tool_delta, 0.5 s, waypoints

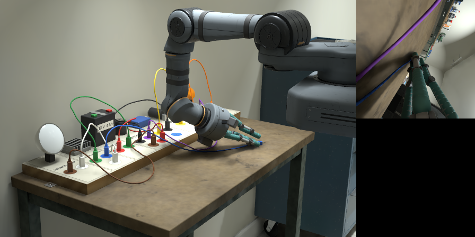R 242 565 1634, 81 45 37, -15 -44 88, 14. Base. Camera 585, 0 29 96, 100 -1 0

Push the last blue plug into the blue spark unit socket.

R446548399531558491486 B500500500
